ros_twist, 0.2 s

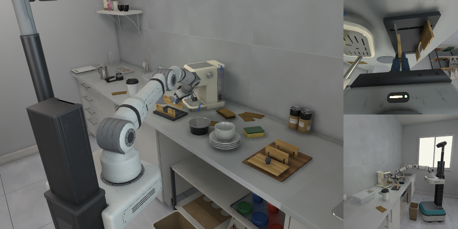R 832 257 89, 15 62 -77, -97 23 -1, 4. Base. Camera -544 -682 758, 74 53 -41, 56 -83 -6

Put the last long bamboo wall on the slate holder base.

twist: {linear: {x: 0.005, y: -0.002, z: -0.019}, angular: {x: 0.00, y: 0.00, z: 0.00}}
gripper: {position: 0.000}
cmd_vel: {linear: {x: 0.000, y: 0.000}, angular: {z: 0.00}}
